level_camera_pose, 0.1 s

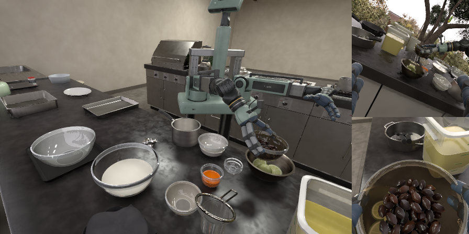R 313 315 482, 50 60 -62, -76 -3 -64, 111, tips 0 -66 147, 12 64 147, -12 60 147. L 702 284 764, -68 7 -73, -68 -43 59, 126, tips 0 75 145, 12 -74 147, -12 -74 147. Camera 492, 1 42 91, 100 -3 0
R578579370550560438424497436111t500500500i500500500m500500500 L676571441432507427432457559126t500500500i500500500m500500500

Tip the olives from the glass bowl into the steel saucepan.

R565579381555562444431496427096t500529504i500462501m500467500
